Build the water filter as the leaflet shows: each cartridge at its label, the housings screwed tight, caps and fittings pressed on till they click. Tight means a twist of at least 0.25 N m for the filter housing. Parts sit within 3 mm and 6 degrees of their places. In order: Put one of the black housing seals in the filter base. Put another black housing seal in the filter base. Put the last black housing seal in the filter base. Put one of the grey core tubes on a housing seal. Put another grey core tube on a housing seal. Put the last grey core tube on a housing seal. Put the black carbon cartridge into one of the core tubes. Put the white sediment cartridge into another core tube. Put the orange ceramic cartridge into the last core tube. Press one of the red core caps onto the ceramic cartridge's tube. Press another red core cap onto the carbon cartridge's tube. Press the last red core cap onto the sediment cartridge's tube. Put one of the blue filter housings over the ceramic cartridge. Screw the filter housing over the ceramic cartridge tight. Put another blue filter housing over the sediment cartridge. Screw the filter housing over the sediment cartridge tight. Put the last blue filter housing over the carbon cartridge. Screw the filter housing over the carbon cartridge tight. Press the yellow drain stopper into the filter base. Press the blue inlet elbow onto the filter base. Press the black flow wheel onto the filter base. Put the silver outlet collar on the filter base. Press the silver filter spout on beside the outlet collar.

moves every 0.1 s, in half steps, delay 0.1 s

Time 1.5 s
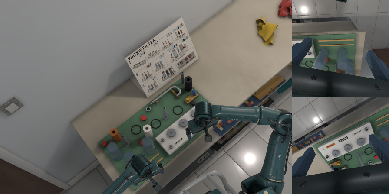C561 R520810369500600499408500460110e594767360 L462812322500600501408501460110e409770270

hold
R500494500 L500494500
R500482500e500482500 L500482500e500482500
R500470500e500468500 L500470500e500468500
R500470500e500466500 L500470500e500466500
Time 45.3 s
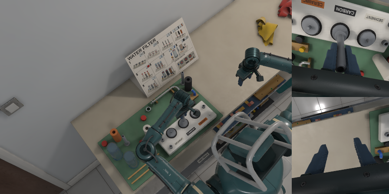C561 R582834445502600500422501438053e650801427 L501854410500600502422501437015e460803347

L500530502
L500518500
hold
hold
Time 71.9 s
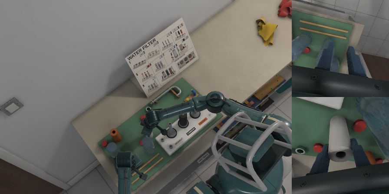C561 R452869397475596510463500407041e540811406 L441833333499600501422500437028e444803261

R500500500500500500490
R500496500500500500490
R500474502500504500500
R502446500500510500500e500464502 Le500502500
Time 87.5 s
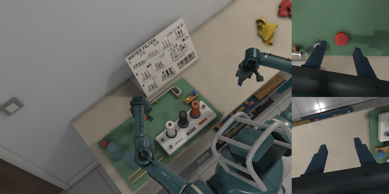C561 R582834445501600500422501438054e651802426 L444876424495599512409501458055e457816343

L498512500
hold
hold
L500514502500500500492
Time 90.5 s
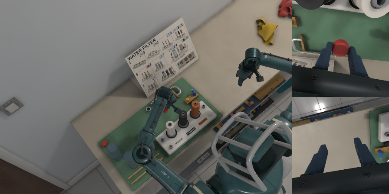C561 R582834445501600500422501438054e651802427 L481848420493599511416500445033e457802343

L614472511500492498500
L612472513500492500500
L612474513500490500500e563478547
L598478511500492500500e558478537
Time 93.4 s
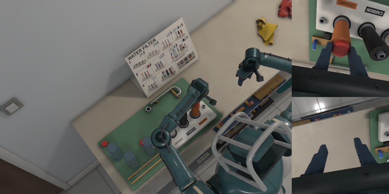C561 R582834445501600500422501438054e651802426 L519846424493599511422501437033e477799359

hold
hold
L500500500500500500514
hold
hold
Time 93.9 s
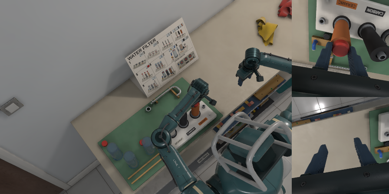C561 R582834445501600500422501438054e651802426 L519846424493599511422501437034e477799360

hold
L498490498
L494468496e498476496
L472460488498494498500
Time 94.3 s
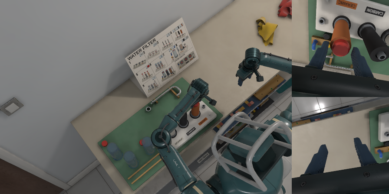C561 R582834445501600500422501438054e651802426 L518846424493599511422501437047e477799359

L438472471494486494500
L413488457492482492500
L405494451492482490500
L405492451494482490500
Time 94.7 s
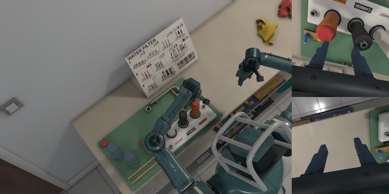C561 R582834445501600500422501438054e651802426 L508840419495600507427501431047e468797354

L405490453492480490500e439502439
L403490453492480492500e447500441
L405490453492480492500e453500441
L405492453492482490500e457502439
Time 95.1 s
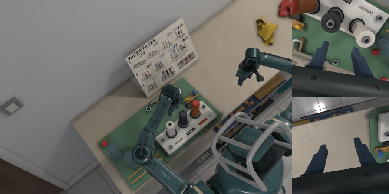C561 R582834445501600500422501438054e651802426 L487838409502600502438503422047e455798341

L405492453492482490500
L405494453492480490500
L405500453492478490500
L409512455490476488500
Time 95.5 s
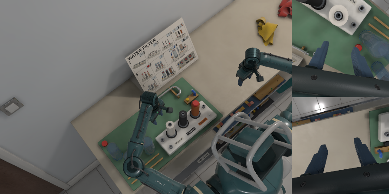C561 R582834445501600500422501438054e651802426 L468836399509600498449503414047e447799329

L415530457490472488500
L424550463490472488500
L438572469494476488500
L456590477496480488500e488536474
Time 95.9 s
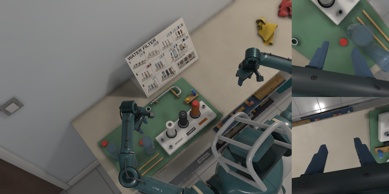C561 R582834445501600500422501438054e651802426 L450842390519598494467501406047e443803320

L472600486496480490500
L488602494498482490500
L498606498498482490500
L500594500498484490500
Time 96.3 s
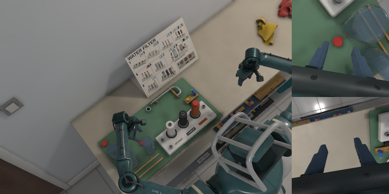C561 R582834445501600500422501438054e651802427 L443862387528596495480501402047e441812316

L502574500498488494500
L502546500500492496500
L502520500
hold
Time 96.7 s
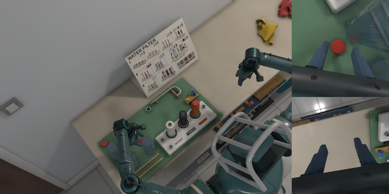C561 R582834445501600500422501438054e651802427 L443878387534594497489500401047e442820316

L500500500
hold
L500508500
L500522502
L500534502
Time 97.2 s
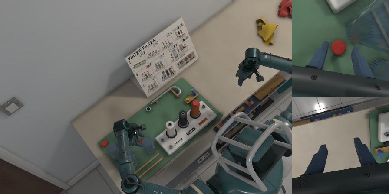C561 R582834445501600500422501438054e651802427 L443878387534594497490501401047e442821316

L500536502
L500528502
hold
hold
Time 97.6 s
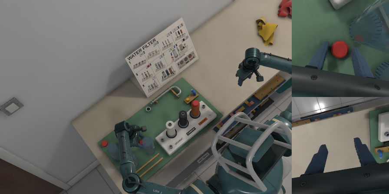C561 R582834445501600500422501438054e651802427 L443885387534594497490501401047e443824317

hold
hold
hold
L500500500500500500460
L500500500500500500460
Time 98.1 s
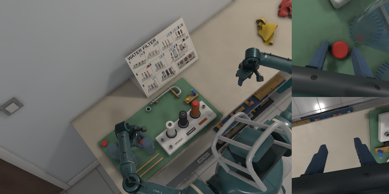C561 R582834445501600500422501438054e651802427 L443886387534594497490501401045e443824317

L500500500500500500460
hold
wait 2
L500488500
L500464500500502500500
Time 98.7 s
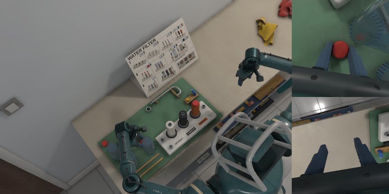C561 R582834445501600500422501438054e651802427 L443886387534594497490501401033e443824317

L500432500500506500500e494466498
L500408500500512500500e494454500
L500394500500514500500e494446506
L502392500498516500500
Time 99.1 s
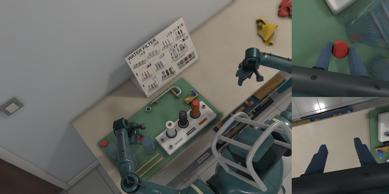C561 R582834445501600500422501438054e651802426 L443873387533594496486501401033e442818316

L514394504498516500500
L536402512500518500500
L562422523500518500500
L584446533500518498500
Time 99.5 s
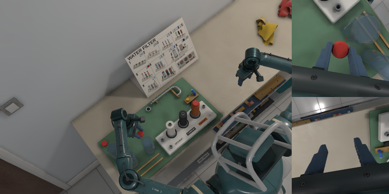C561 R582834445501600500422501438054e651802427 L447851388532594492474501403033e442809319

L594464537498518498500
L598472537500516500500
L600472539500516500500e529482552
L600472539500516500500e533480552
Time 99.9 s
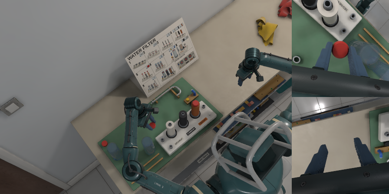C561 R582834445501600500422501438054e651802427 L465842395531594487462500407033e446805329

L600472539500516500500e539482556
L600474539500516498500e545474559
L598478539500516498500e549466555
L596482537502516500500e553470557
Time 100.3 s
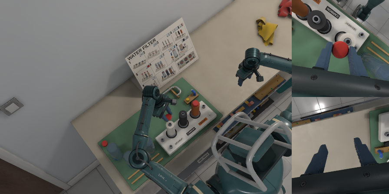C561 R582834445501600500422501438054e651802427 L486837403530594483451500413033e455801341

L576502529502516500500
L546528517500512500500
L518536506500506498500
L504522500
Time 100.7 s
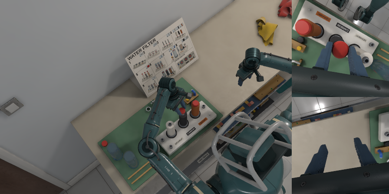C561 R582834445501600500422501438054e651802426 L502837409528594481442500418033e463798350

hold
hold
hold
L500514502
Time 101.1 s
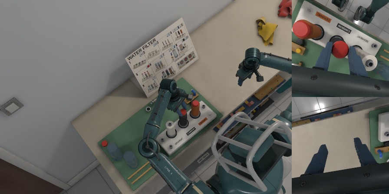C561 R582834445501600500422501438054e651802426 L502840409528594481442501419033e463800350

L500528504
L500536504
L498534502
L500530500
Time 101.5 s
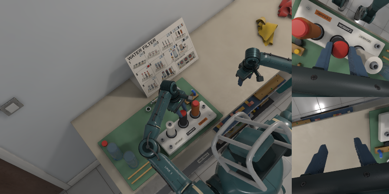C561 R582834445501600500422501438054e651802426 L502845410528594480441501419033e463802350

L500530498
L500532500
L498526500
L498508500
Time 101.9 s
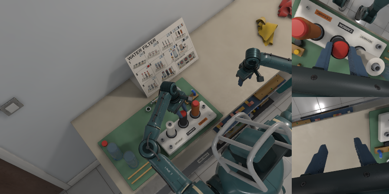C561 R582834444501600500422501438054e651802426 L502846410529594481441502419033e463804350

L498492500
L498488500
L500488498
L500494498500500502500
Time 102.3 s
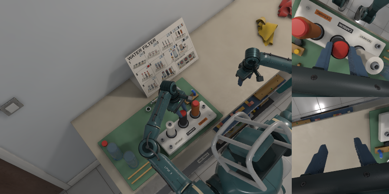C561 R582834445501600500422501438054e651802426 L502845410528594481442501419033e463803350

L500498500
hold
hold
L498506500
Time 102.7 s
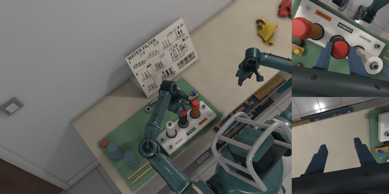C561 R582834445501600500422501438054e651802427 L502844410528594481442501419033e463803350

L498512500
hold
L500504500
hold
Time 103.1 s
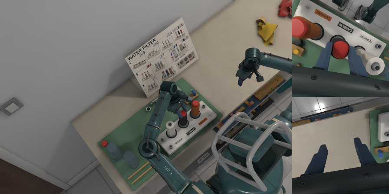C561 R582834445501600500422501438054e651802426 L502846410528594481442501419033e463804350

hold
L500502500500500500514
hold
hold
hold
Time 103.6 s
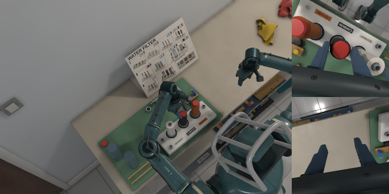C561 R582834445501600500422501438054e651802426 L502846410528594481442501419047e463804350

L496488498
L488470498500500502500e498478496
L460468494502496506500e486470484
L422490485504490510500
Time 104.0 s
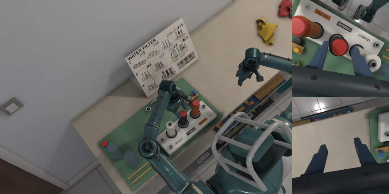C561 R582834445501600500422501438054e651802426 L500842410527594481442501419047e463802350

L392510479506488512500
L382516477506488512500
L382516477506488514500
L384518477506488514500
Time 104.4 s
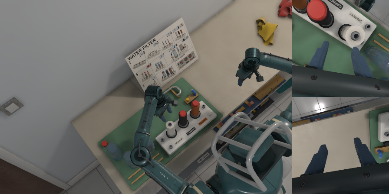C561 R582834445501600500422501438054e651802427 L479844406521597487449499414047e455800341

L384518479506488514500e471494458
L382518479506486514500
L384514479506486514500
L384516477506488514500
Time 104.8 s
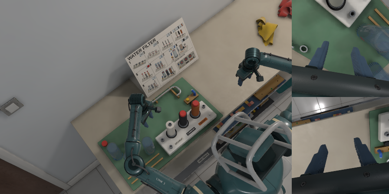C561 R582834445501600500422501438054e651802426 L454847401512599493458498409047e448800331

L382516477506488514500
L382516477506488514500
L384516477506486516500
L384516477506486516500e492500488
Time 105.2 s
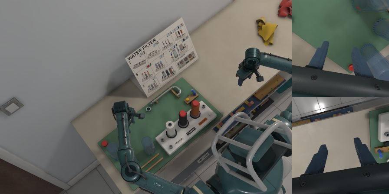C561 R582834445501600500422501438054e651802426 L430850396503600498466499406047e445802325

L384518479506486516500e498500490
L382518479508486516500
L388530479508484518500
L398544481508484520500
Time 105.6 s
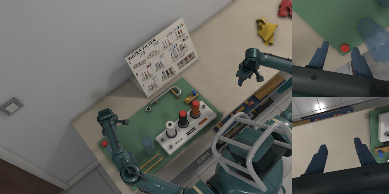C561 R582834445501600500422501438054e651802426 L406854391492600502476500403047e444803323

L416566485506486518500
L436586489504486516500
L458592493502488514500
L478580498502492510500
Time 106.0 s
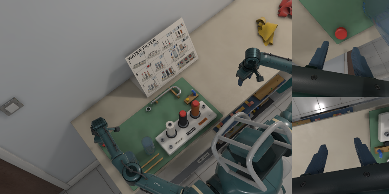C561 R582834445501600500422501438054e651802427 L390869388480598503487501401047e445809325

L492552502502496508500
L498524502502498504500
hold
hold
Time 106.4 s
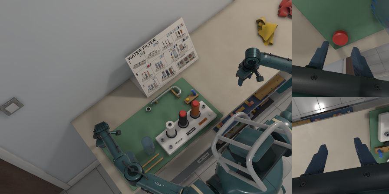C561 R582834445501600500422501438054e651802427 L387878388476597504490501401047e446815326

L502500502
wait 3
L502500502
hold
hold
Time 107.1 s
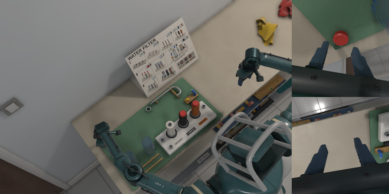C561 R582834445501600500422501438054e651802427 L388878388476597504490501401047e446815326

hold
L500516500
L500530500
L500538500
L498534500
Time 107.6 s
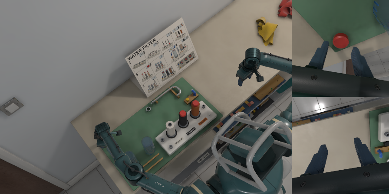C561 R582834445501600500422501438054e651802427 L388881388476597504490501401047e446817327

L500522500e506504510
hold
hold
hold
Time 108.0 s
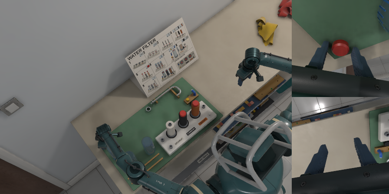C561 R582834445501600500422501438054e651802426 L388886388476597504490501401047e448818329

hold
hold
L498500498
hold
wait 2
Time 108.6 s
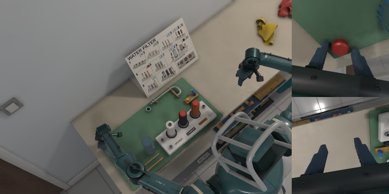C561 R582834445501600500422501438054e651802426 L388886388476597504490501401047e447819329

L500500500500500500460
L500500500500500500460
L500500500500500500460
L500500500500500500463
hold
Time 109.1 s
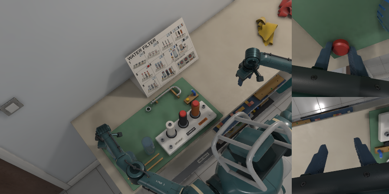C561 R582834445501600500422501438054e651802426 L388886388476597504490501401034e447819329

hold
L500496500
L500476500500504500500
L502452500500510500500
L514426502500520500500
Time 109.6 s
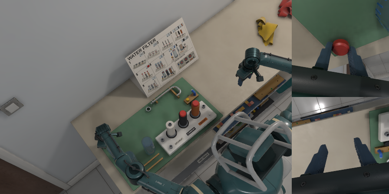C561 R582834445501600500422501438054e651802426 L388883388476597504488501401033e447818328

L526410504500530500500
L544414507500534500500
L556428507498532500500
Re500502500 L556452507498534500500e488470464
